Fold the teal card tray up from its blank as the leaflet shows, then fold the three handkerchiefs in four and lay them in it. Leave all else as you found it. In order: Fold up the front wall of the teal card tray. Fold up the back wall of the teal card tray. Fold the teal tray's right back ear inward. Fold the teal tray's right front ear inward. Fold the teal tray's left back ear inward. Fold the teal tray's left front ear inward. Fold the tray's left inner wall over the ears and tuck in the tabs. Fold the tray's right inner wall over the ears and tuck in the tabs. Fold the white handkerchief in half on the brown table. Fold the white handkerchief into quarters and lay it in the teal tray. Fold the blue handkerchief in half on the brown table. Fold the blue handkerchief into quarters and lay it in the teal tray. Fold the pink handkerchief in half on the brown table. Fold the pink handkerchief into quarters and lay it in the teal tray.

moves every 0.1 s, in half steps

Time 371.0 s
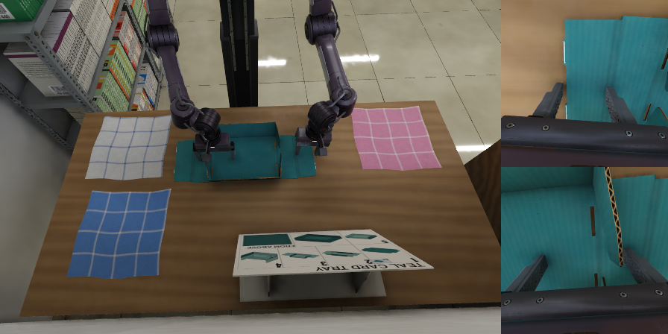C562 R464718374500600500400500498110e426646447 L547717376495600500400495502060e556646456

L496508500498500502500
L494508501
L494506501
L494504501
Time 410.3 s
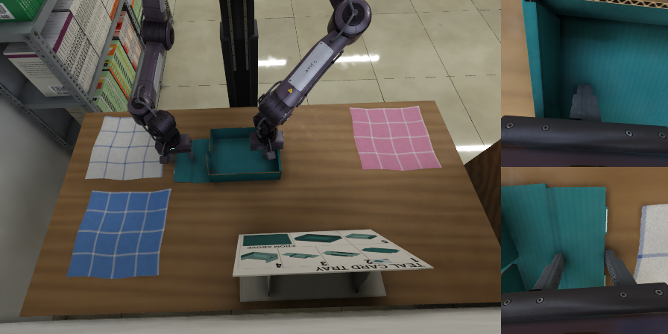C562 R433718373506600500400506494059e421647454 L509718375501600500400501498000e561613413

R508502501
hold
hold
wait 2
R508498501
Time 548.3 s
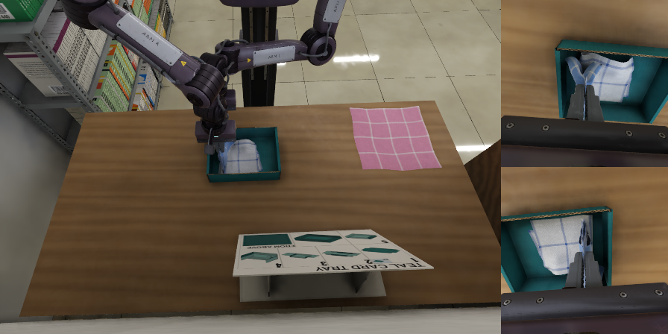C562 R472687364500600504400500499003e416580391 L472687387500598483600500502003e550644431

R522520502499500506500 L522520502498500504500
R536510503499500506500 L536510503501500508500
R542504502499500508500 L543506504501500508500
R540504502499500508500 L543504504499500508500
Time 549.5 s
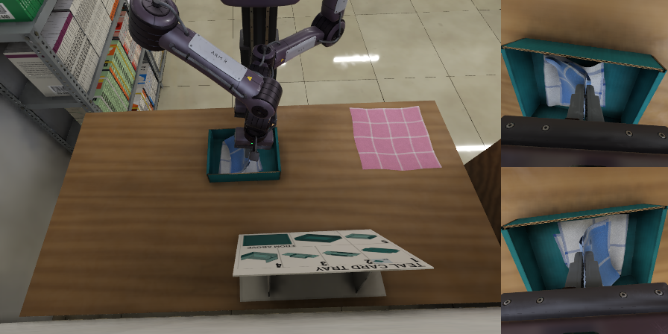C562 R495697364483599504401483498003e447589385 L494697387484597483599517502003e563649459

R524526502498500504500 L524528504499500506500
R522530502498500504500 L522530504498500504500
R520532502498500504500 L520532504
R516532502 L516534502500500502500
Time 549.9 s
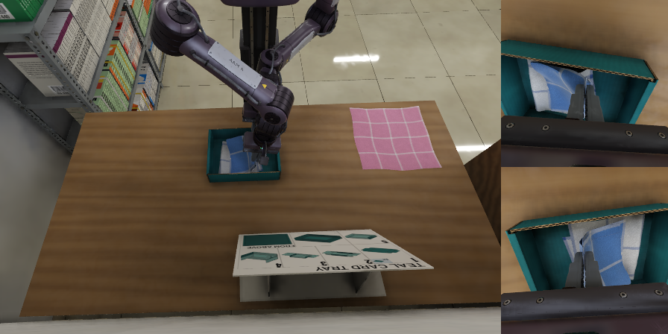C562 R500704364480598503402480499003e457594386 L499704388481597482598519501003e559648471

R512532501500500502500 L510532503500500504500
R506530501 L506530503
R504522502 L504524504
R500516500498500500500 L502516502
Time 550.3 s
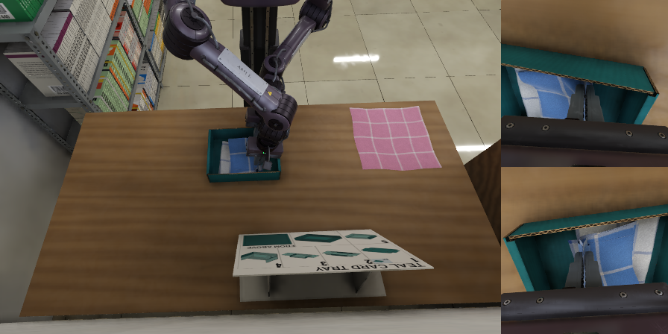C562 R501710364479598504402479498003e462599388 L501710388480596482598521501003e554646476

L500508502
hold
hold
R502498502500500500510 L500496502500500500510
R504498502500500500517 L504496502500500500517
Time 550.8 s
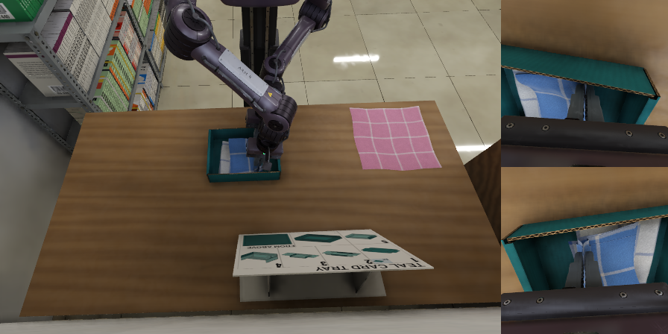C562 R502711364479598503402479499003e463599389 L501711388480596482598521502003e553646476

R504496502 L506496501
R506496501500500500518 L506496503500500500514
R510496503 L510496503
R515494505 L514494501
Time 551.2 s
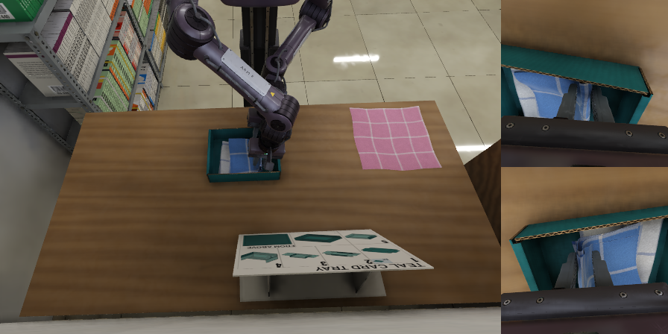C562 R503711364479598503402479499021e464600389 L502710388480596482598521502021e554646477

R518492504 L516492500
R518490504 L520490502
R516484502500500496500 L518486502500500496500
R514478501499500492503e491480491 L514478501499500492503
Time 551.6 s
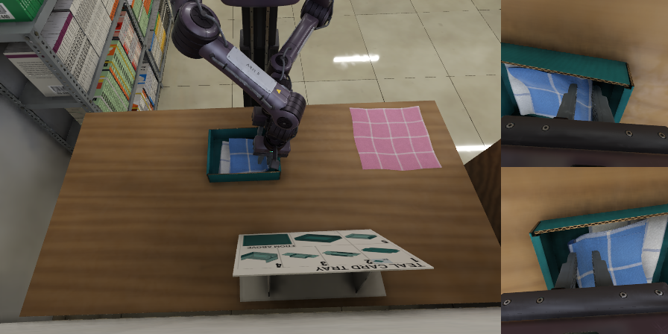C562 R507708364480598503402480498021e467599389 L507708388481597482598520502021e556646477

R508468501499500488500 L508466499499500488500
R504456502501500486509 L504456502501500486509
R498444500500500484500 L498446502500500484500
R494442503500500484500 L492444501501500486500
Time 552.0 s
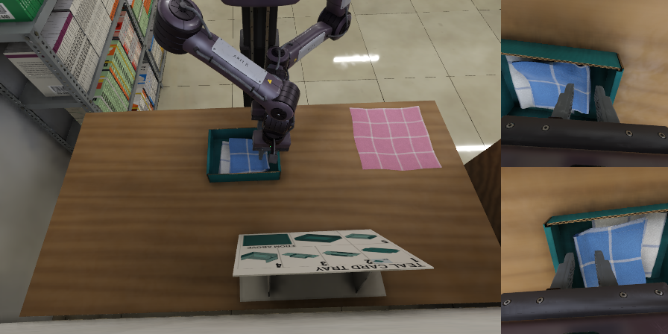C562 R509699364491600503400491498030e457592386 L508699388491598482600510501030e571649463

R494462503 L496466502501500490500
hold
R498498504
hold
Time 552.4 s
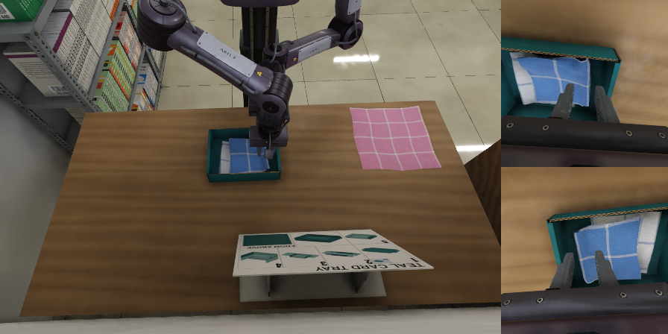C562 R508694364495600503400495499030e452589385 L508695388495598482600505502030e576648454

L498498502
hold
hold
hold
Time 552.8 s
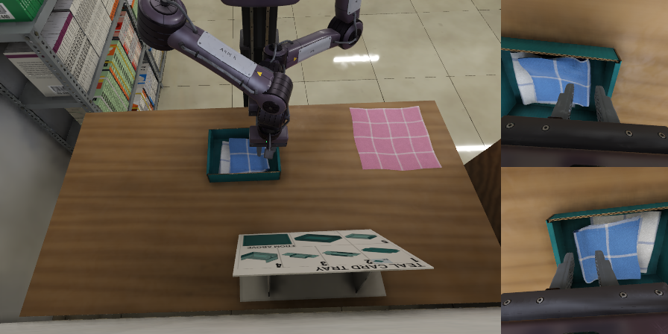C562 R508694364494600504400494499030e452589385 L508695388495598482600505502030e575648454

L500498502
hold
R500498502
R498498502 L498498502
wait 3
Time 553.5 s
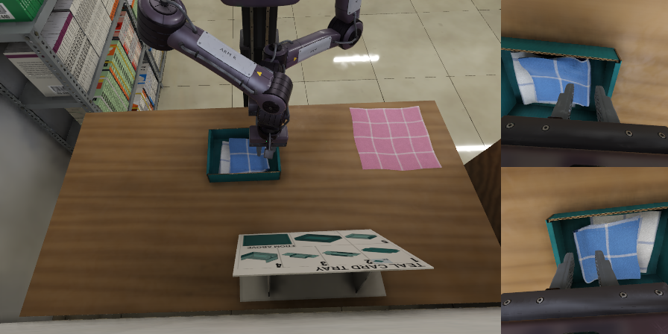C562 R508694364494600504400494499030e452589385 L507694388495598482600505502030e576648454

B500502501
B499508502
R500500502 B497517504
B496527507
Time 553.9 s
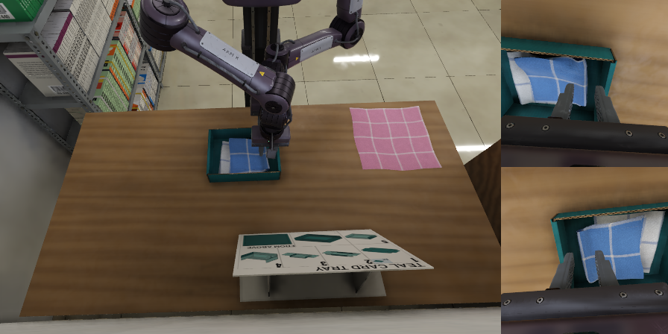C562 R511695365495600504400495498030e456589385 L510695388496598482600505502030e579648455

B495535510
B494542512
B493549513
B492554514
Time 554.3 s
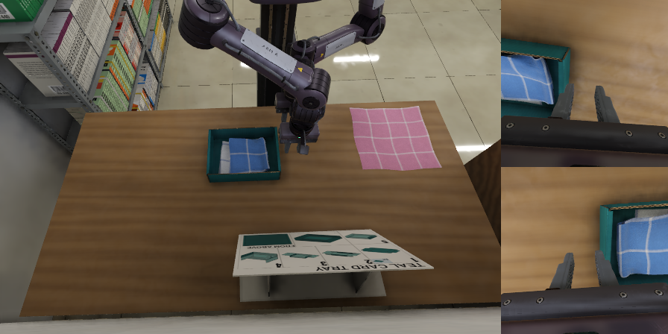C562 R534695367494600503400495494030e477589386 L533695391496598482600505506030e598648460

B491556515
B491558516
L498498502 B491560516
B491560516
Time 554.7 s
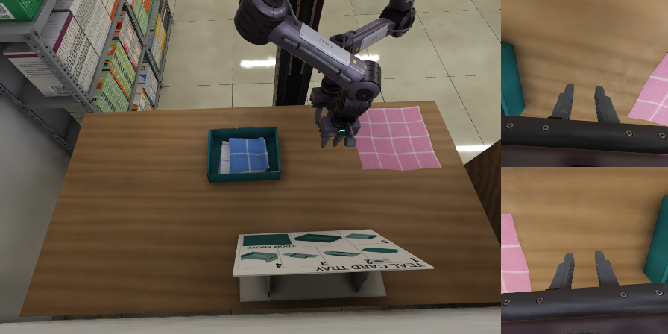C562 R565695373494600503401494490030e507589388 L563694396497598482599505510030e625648468

B491557515
B492554515
B493550514
B494544512
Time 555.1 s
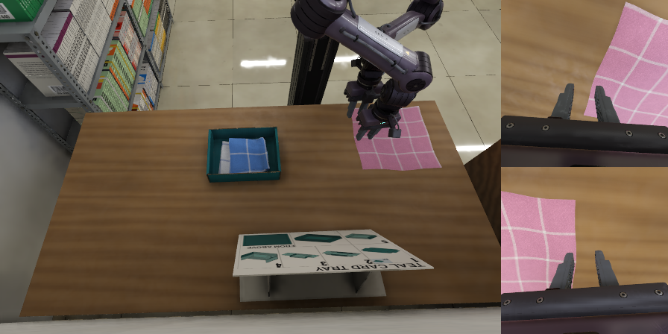C562 R595695379494600503401494485030e536589391 L591694402497598482599506515030e649648476

B494537510
R494498501500500498500 B495530508
B497522506
B499513503
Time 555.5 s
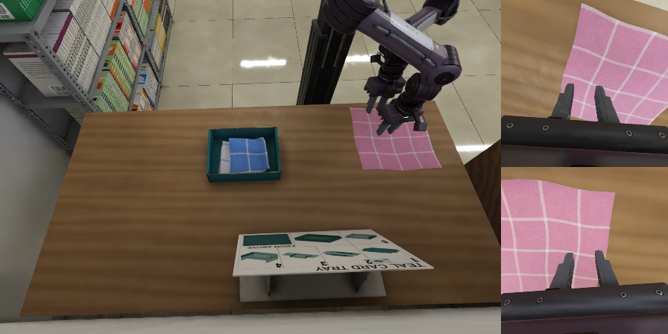C562 R611694383494600502402495483030e551589394 L607694406498598482598506518030e663648482

hold
hold
hold
hold
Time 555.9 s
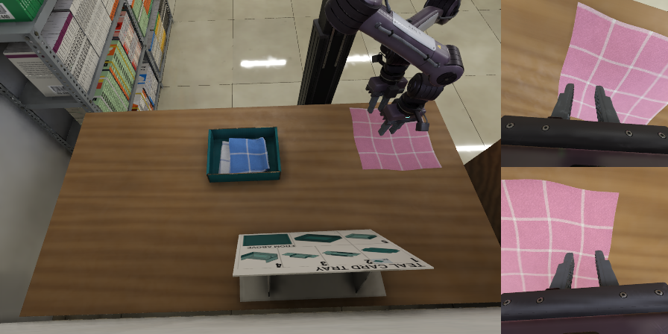C562 R611695383495600503402495482030e552589394 L607694406498598482598505518030e664648482

hold
hold
hold
hold
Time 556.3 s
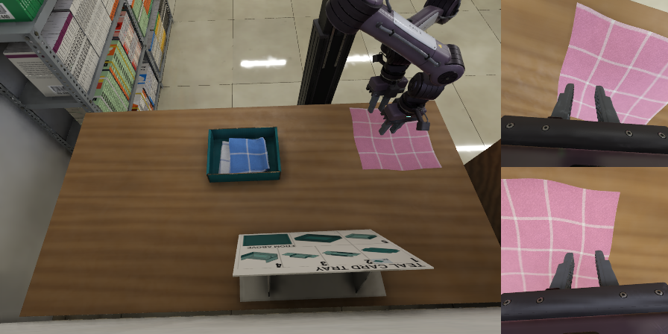C562 R612694383494600503402495482030e553589394 L608694406498598482598505518030e664648482

hold
R498500498500508500500 L505500506500508498503
R497502494500518500505 L513502511502518498505
R499504492498526500500 L521504514502526498500
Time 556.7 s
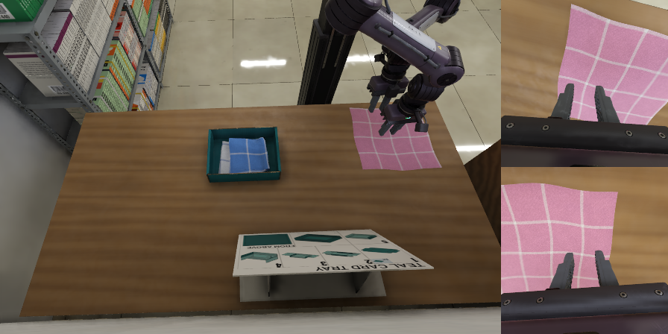C562 R612695382495600503401495489030e553590394 L609695407498598483599504511030e665648484

R497504492498532500508 L525504514502532498508
R495504492498534498500 L529506513502534496500
R495506490498536498511 L529506513502536496503
R493506493498536500500 L531506511502536496500
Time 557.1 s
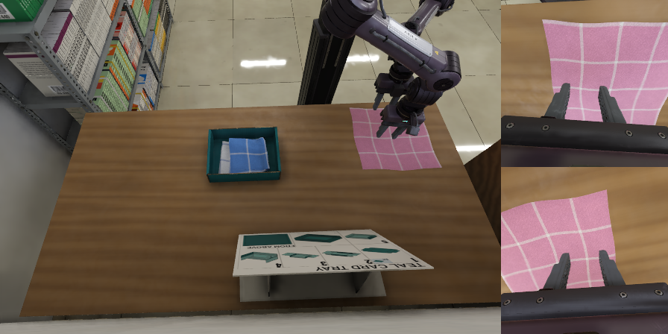C562 R611696380496600503401495515041e551593395 L616696409496599485599502485041e663647494

R489506495498534500503 L533506509502534496504
R487506495498534498500 L535506509502534498500
R488508497498536498503 L535506507504534498503
R488508501500534500500 L537508505504534496500
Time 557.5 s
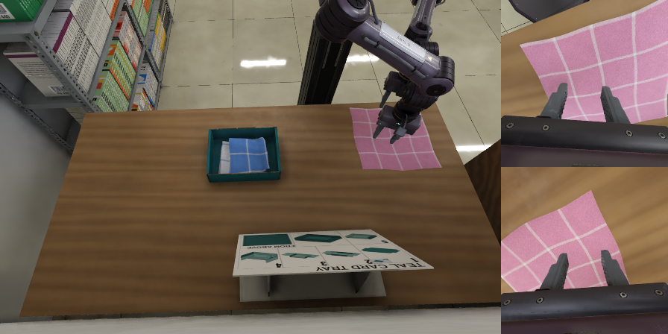C562 R609698379497600503409496541047e548596395 L624698411494599488591501459048e658647501

R486508501498534500503 L538508500502536496503
R486508503498536500500 L540510500502536496500
R485508507498534500503 L540510498502534496503
R485508509498534498500 L540510496502534496500
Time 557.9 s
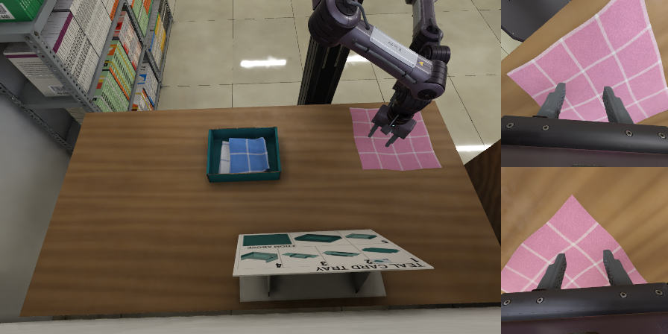C562 R606700379497600502423496564053e544599396 L633700410494599491577499436054e653646504

R485510511498534498504 L538510494502534496503
R483510512500536500500 L539510490502534496500
R485510515500536500503 L539510488502534496503
R486512519498534500500 L539510486502536496500
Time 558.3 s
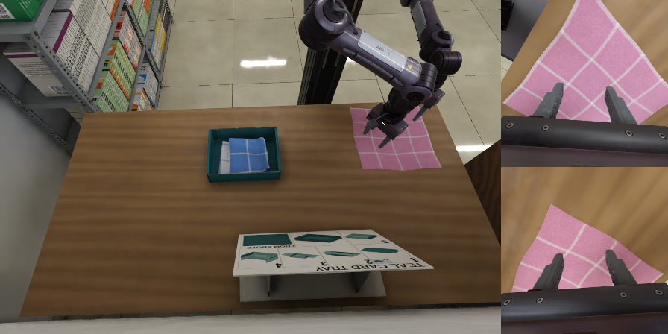C562 R603703381499600502444497582060e539602397 L642703408495600494557498418060e648647502

R488512523498534498503 L539510482502536496503
R488512523498534498500e482512506 L538512480502534496500
R488512525498534500503 L536514479502534496503
R491514529498534500500 L536512475502534496500
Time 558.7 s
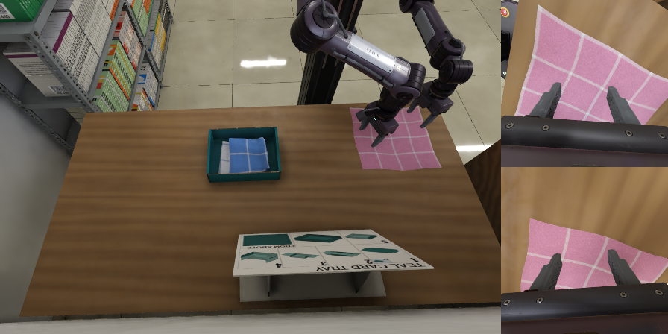C562 R600706386499600501467499594066e535605398 L650706403497600497533498405066e647648496

R493514533500534500503 L535512471502534496503
R493512537500536500500 L533512469502534498500
R495512537498534498500 L531512467502534498500
R496522526498524498500 L520520478502526496500
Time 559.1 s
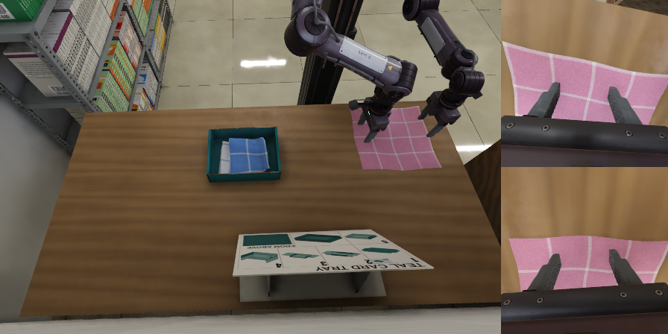C562 R600708393500600500491500600069e532610401 L657709397498600499510500400069e649649486

R497532514500516500500 L509530491500516496500
R499538506 L504538498
R500538502 L500538500500502500500
R500522500 L500522502
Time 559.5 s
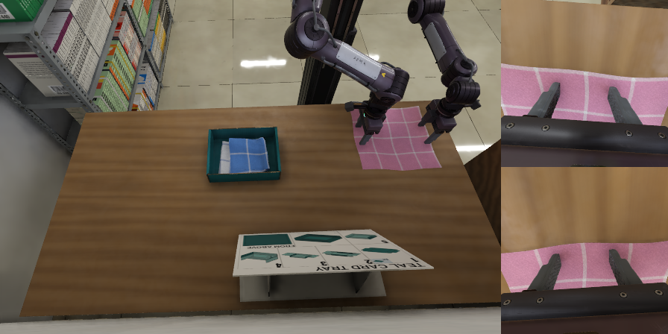C562 R599717395500600500501500600069e533615403 L659717395500600500499500400069e652649484

R498506502
L498498502
hold
hold
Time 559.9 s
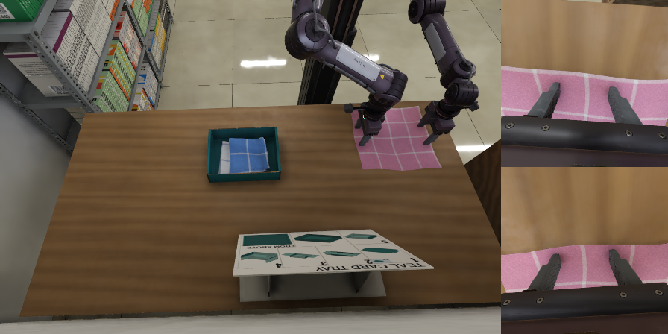C562 R599718395500600500501500600069e533615404 L659718395500600500499500400069e652649484

hold
R502500500 L500500502
R504500500 L504502502
R504500502 L504504500
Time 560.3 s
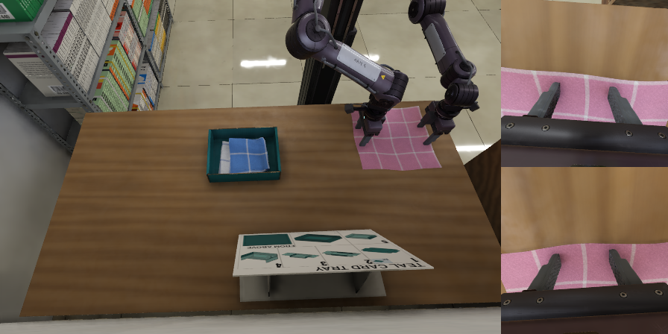C562 R600718395500600500501500600069e534615404 L660718395500600500499500400069e653649484

L502504500
R500502502 L500504502
hold
R500500502500500500492 L500506502500500500490
R500500502 L498506502500500500490
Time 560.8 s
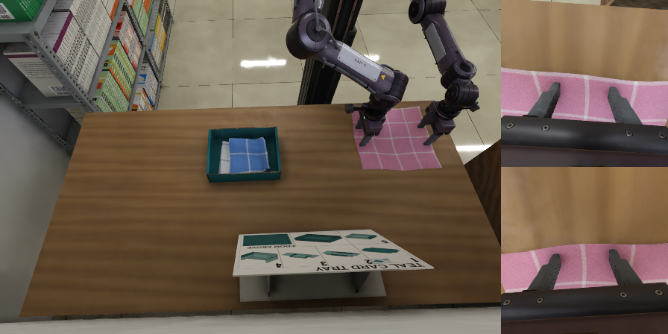C562 R600718395500600500501500600069e534615404 L660718394500600500499500400069e653649483

L498504504500500500490
R500502500500500500490
hold
hold
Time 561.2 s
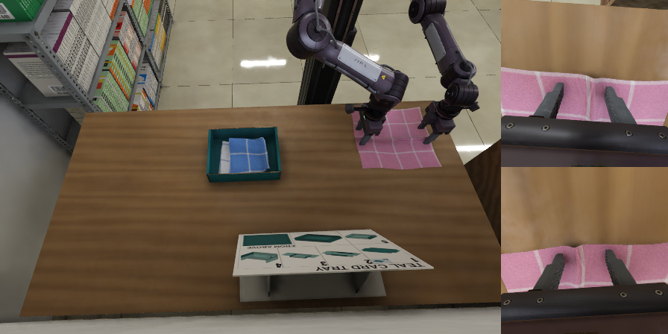C562 R600718395500600500501500600059e534615404 L660718394500600500499500400059e653649483

R498502502500500500491 L498506502500500502492
hold
L498504502500500500492
hold
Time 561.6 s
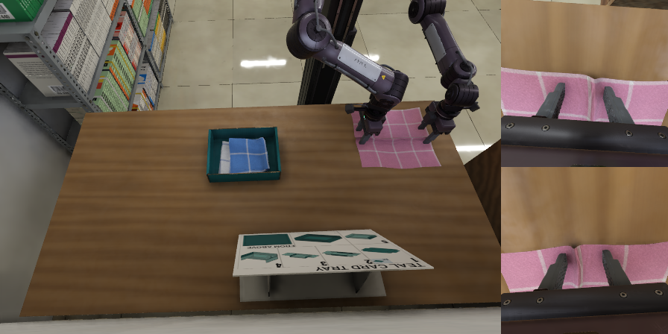C562 R600718395500600500501500600050e534615404 L660718394500600500499500400051e653649483

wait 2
R498504502500500500492 L500504504500500500490
L500504504500500500490
R498502502 L498504502500500500490
L498504502502500500496
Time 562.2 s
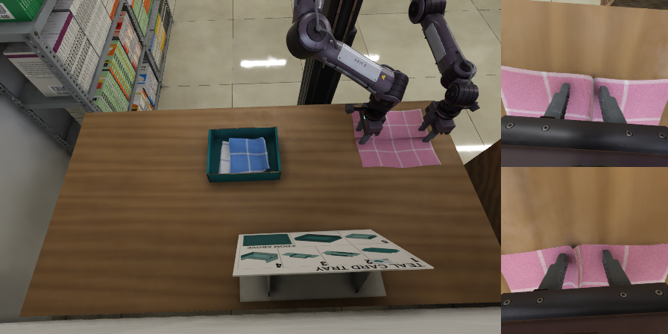C562 R600718395500600500501500600050e534615404 L660718394500600500499500400041e653649483

L498504502500500500503
hold
R498504500500500500490 L498506504500500502492
R498504500500500500490 L500506504502500502490
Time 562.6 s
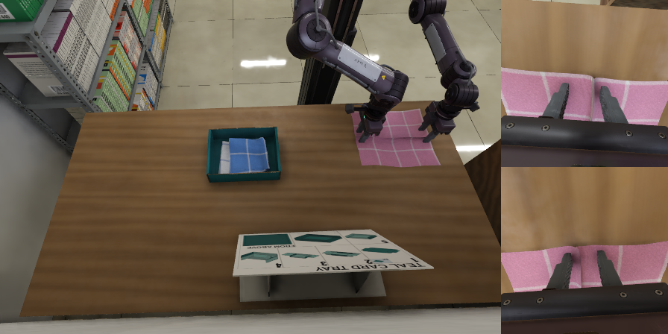C562 R600718395500600500501500600032e534615404 L660718394500600500499500400044e653649483

R498502502 L498504504
R498502502500500500503
L498506504
L498506504500500500500
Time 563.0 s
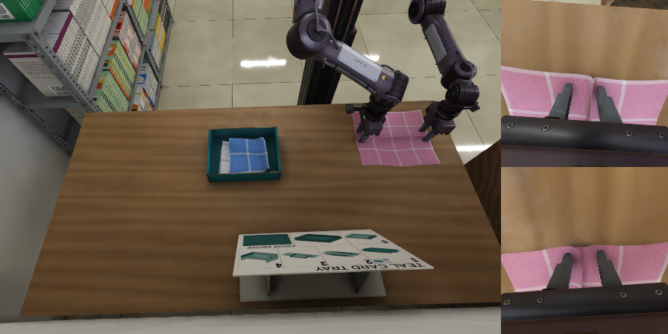C562 R600718395500600500501500600035e534615404 L660718394500600500499500400034e653649483

R498504502
hold
L498504504
hold
R498502502 L498506504
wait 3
R498504502 L498504504
hold
hold
L498506504
R498502502
hold
hold
R498504502
L498504504
hold
L498506504
R498502502
hold
hold
R498504502
L498504504
hold
L498506504
R498502502
hold
hold
R498504502
L498504504
hold
L498506504
R498502502
hold
hold
R498504502
L498504504
hold
L498506504
R498502502
hold
hold
R498504502
R498504502500500500490 L498504504500500500490
L498504504500500500490
L498506504502500500490
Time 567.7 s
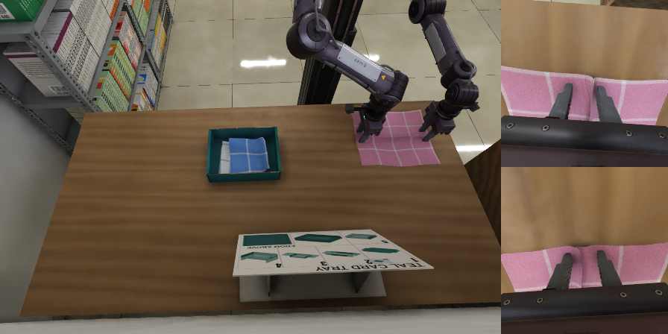C562 R600718395500600500501500600035e534615404 L660718394500600500499500400027e653649483

R498502502
hold
hold
R498504502500500500490 L498506504500500502490
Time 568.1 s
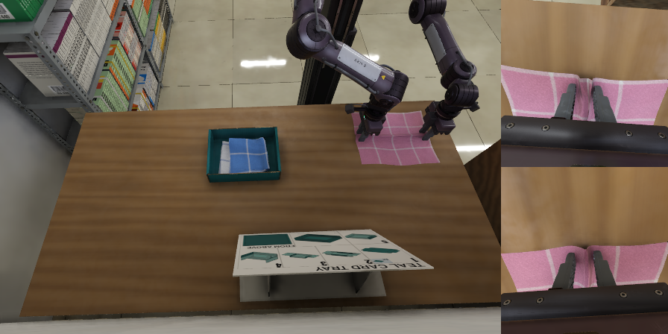C562 R600718395500600500501500600019e534615404 L660718394500600500499500400017e653649483

R498504502500500500490 L498506504500500502490
L498506504502500500503
hold
R498504502500500500492 L498506504500500500492
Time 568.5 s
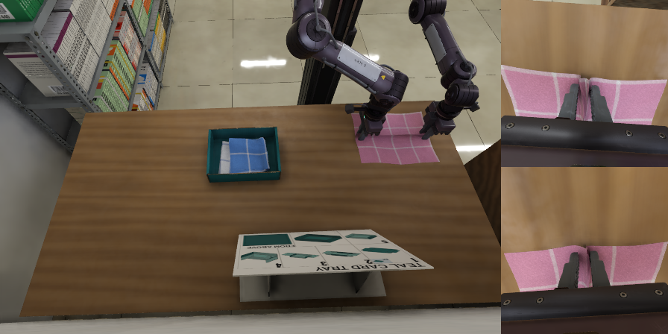C562 R600718395500600500501500600009e534615404 L660718394500600500499500400017e653649483

R498502502500500500492
R498504502500500500504
R498504500
L500504504502500500503
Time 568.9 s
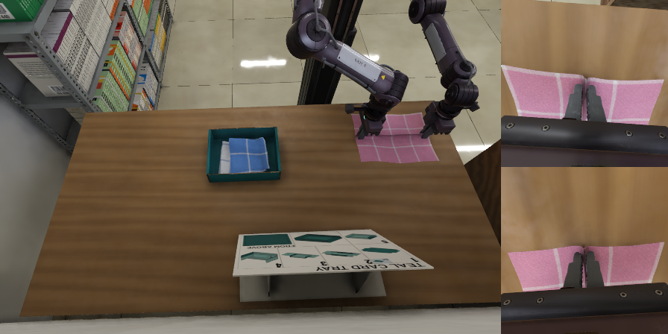C562 R600718395500600500501500600006e534615404 L660718394500600500499500400007e653649483

hold
R498502500498500500495 L498506502500500502495
R498502502498500500495
R498504502500500500495 L498506504500500500500
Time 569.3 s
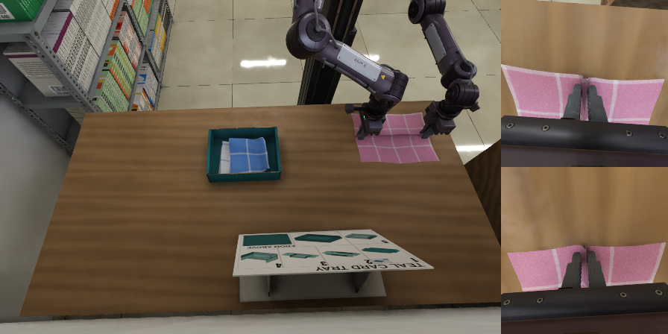C562 R600718395500600499501501600003e534616404 L660718394500600500499500400008e653649483

L498504504502500500495
hold
L500506504500500500500
hold
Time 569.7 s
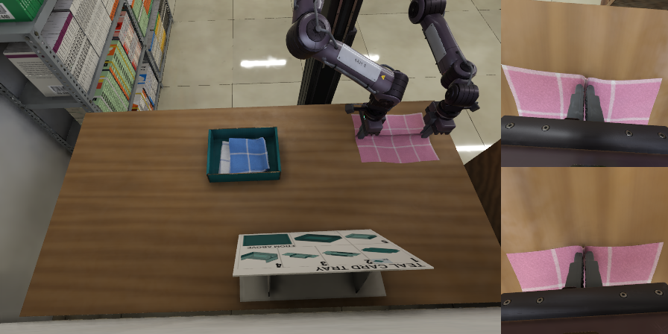C562 R600718395500600500501500600003e534616404 L660718394500600499499500400003e653649483

R498502500
hold
R498504500
hold
hold
hold
hold
hold
hold
hold
hold
hold
hold
R498502502
hold
R498504500
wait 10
R498502502
hold
R498504500
hold
hold
hold
hold
hold
hold
hold
hold
hold
R498502502
hold
R498504500
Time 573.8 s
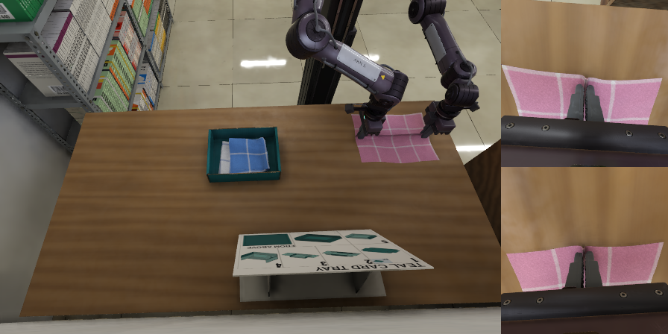C562 R600718395500600500501500600003e534616404 L660718394500600500499500400003e653649483

hold
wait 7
R498488502500502500500 L498490504502500500500
R498472502 L498476504
R498462500 L500462500
